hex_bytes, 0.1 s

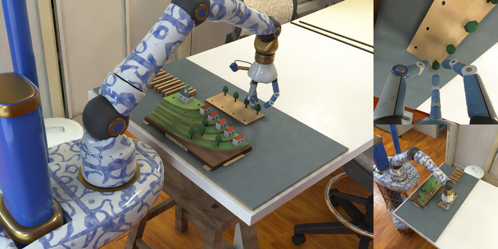R 261 803 1344, 1 100 0, 67 -1 75, 31, tips 0 -23 147, 20 12 147, -21 12 147. Base. Camera 864, 2 55 83, 100 -4 0

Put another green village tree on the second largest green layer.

7FF80082E800800800D7D8008188007E87F28018187F2801800800800
